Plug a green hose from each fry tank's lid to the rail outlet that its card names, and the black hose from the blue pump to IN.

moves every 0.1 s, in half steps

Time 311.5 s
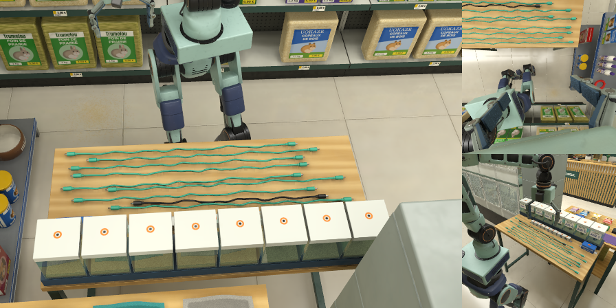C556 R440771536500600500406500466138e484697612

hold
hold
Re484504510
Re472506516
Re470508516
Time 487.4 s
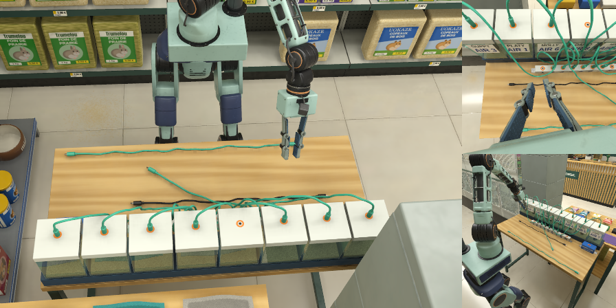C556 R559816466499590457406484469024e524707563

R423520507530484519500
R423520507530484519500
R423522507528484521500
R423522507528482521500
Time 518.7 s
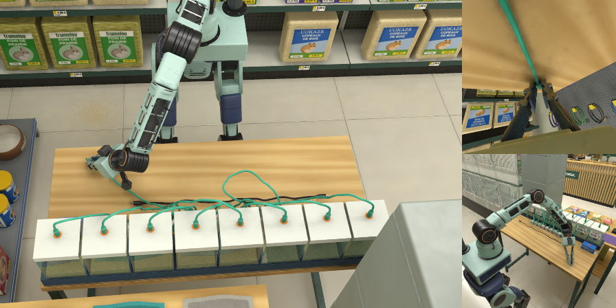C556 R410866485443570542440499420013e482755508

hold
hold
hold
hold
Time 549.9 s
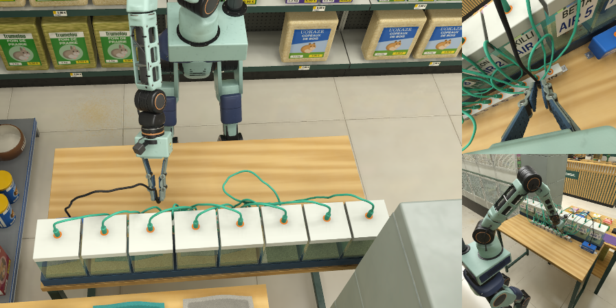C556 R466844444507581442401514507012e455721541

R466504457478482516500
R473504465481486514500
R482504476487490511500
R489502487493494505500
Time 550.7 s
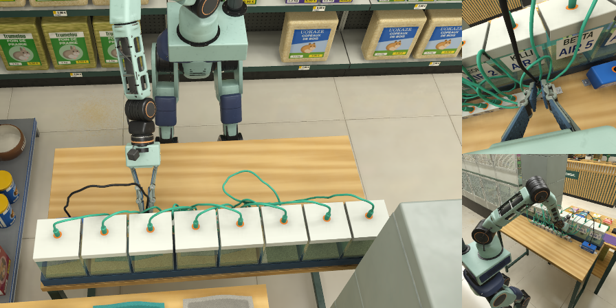C556 R458845434506571430400500491012e445729540

hold
R491506507500498498500
R481514512500498496500
R474522516501500494500
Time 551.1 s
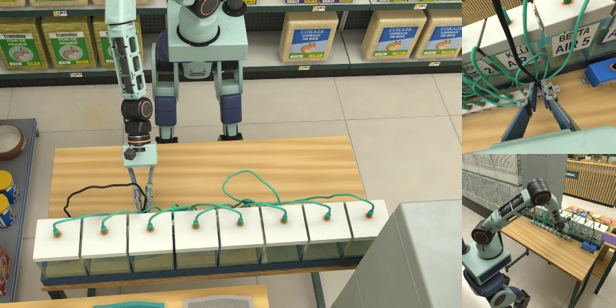C556 R456847436508571430400502491012e441731541

R479526514501500494500
R487528509498500496500
R496526502
R507518495
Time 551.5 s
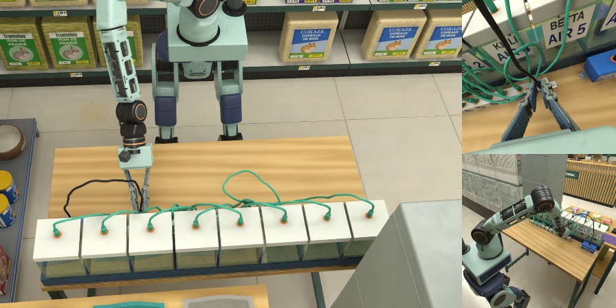C556 R453853438510570430401505491012e434737543

R515506487
R518502484502500500500
R516500483
R511500489
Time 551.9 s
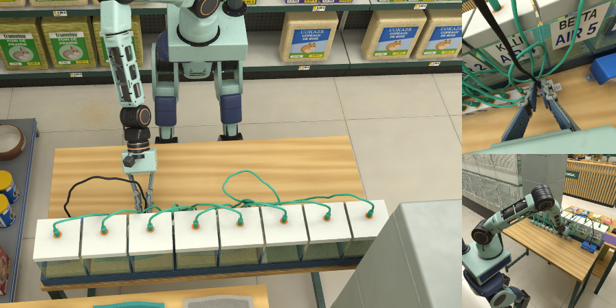C556 R457853434510571430401505491012e437737539

hold
R500506500
R500512500
R500520502502500500500
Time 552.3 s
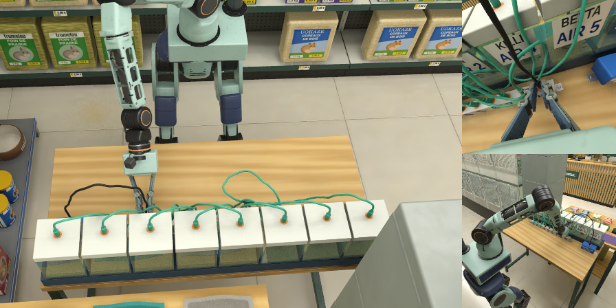C556 R457855434510571430401505491012e438738538

R500526504504500500500
R501540506508500499500
R501550506510500499500
R503556508512500499500
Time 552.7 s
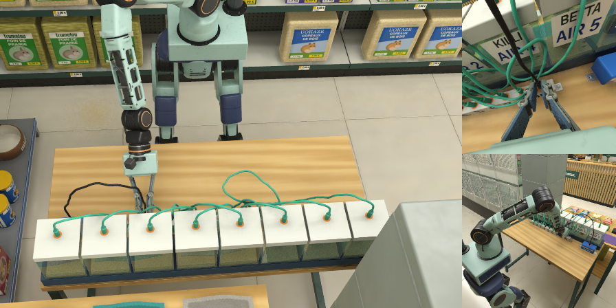C556 R457856434510570429401504491012e437740537

R503560510514500497500
R503558510
R503550510
R503534508512500499500
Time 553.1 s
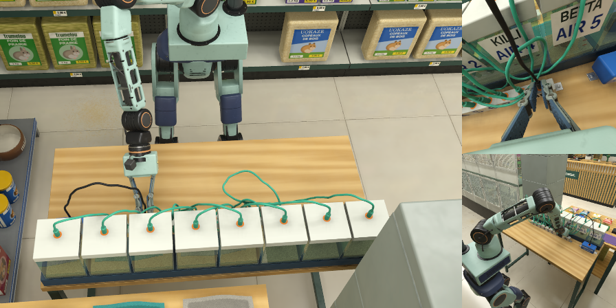C556 R457857434510570429401504491012e437741537

R503514506508500499500
R504504502504500498500
R504496500502500498500
R502494500
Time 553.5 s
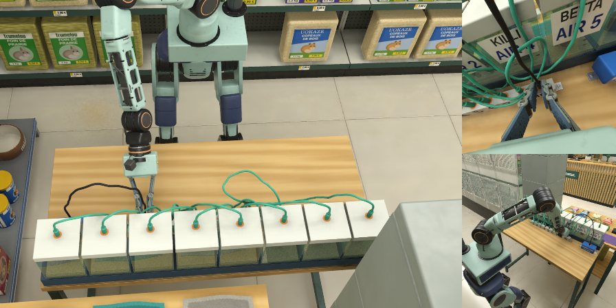C556 R457857434510571430401505491012e437740537

R502494500500500500500
hold
hold
R502494500498498500511
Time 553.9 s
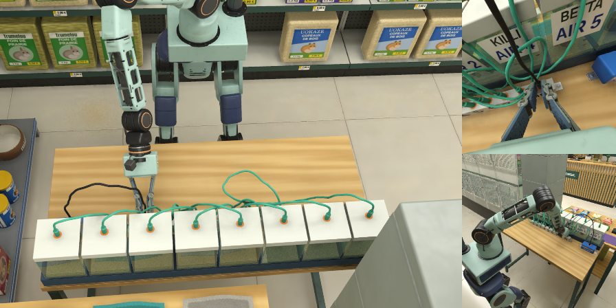C556 R457857434509571430401504491013e438739537

hold
R502500504500500498500
R500502502
R498500504
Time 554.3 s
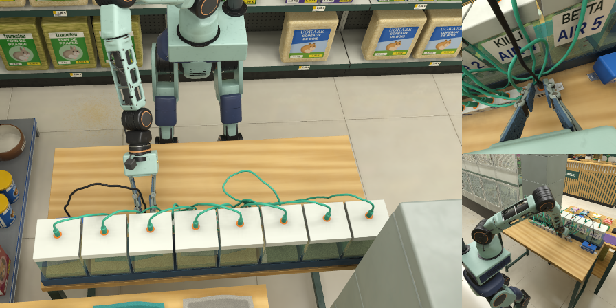C556 R458856434510571430401505490023e437739538

R496490518
R496478538
R494462562
R492452580
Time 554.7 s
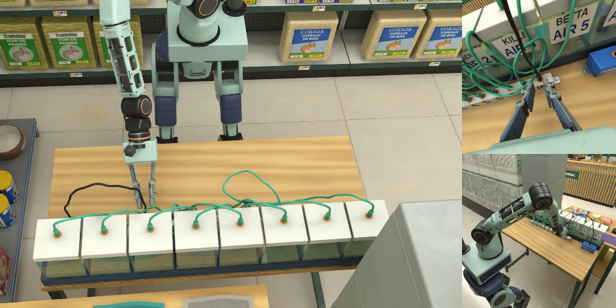C556 R456850444510570430401505491024e436734544

R489446591
R489444593502500500512
R488440589506498501500
R486436587512498501534
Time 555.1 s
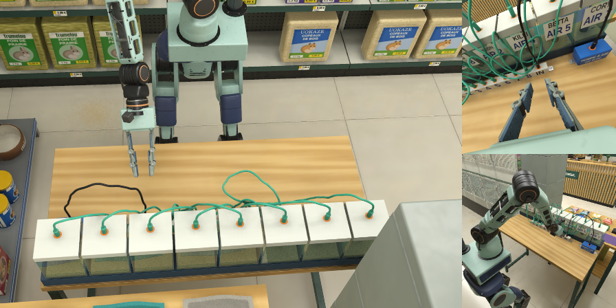C556 R454839462510572431401505491034e436720564

R480432581518500502500
R475430576524500500529
R476438566526498500500
R479450552522498502514
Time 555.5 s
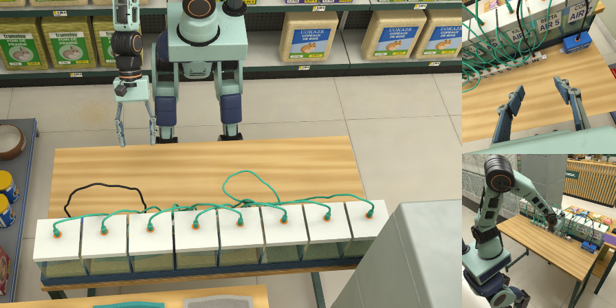C556 R449823480508583445400505492078e447708583

R489466533514500501500
R494480518508500501500
R495490508
R498496502502500498500
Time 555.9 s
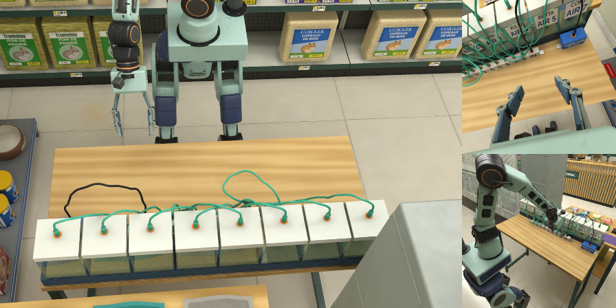C556 R448819484508586449400504492079e452705587

hold
R500500500
hold
hold
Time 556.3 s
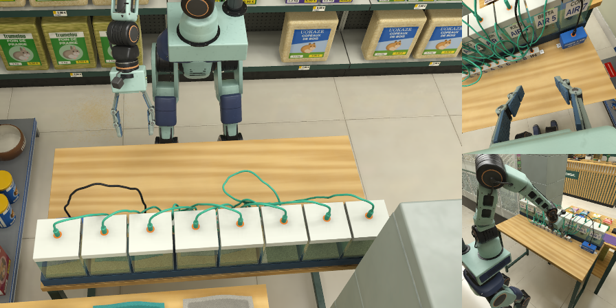C556 R448819484508586450400505492079e451705588

hold
hold
hold
hold
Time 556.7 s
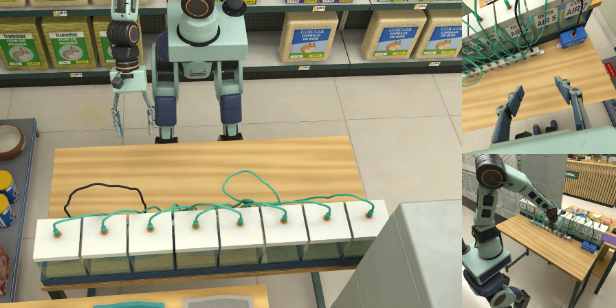C556 R448819484508586450400505492079e451705588

hold
hold
hold
hold
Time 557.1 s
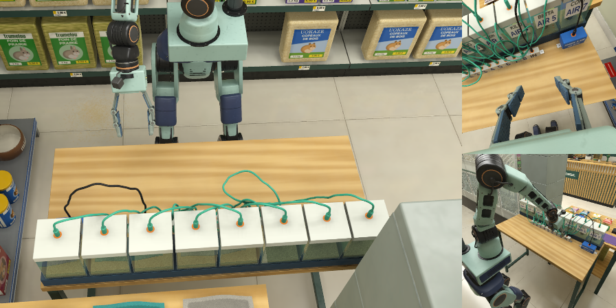C556 R448819484508586450400505492079e451705588

done
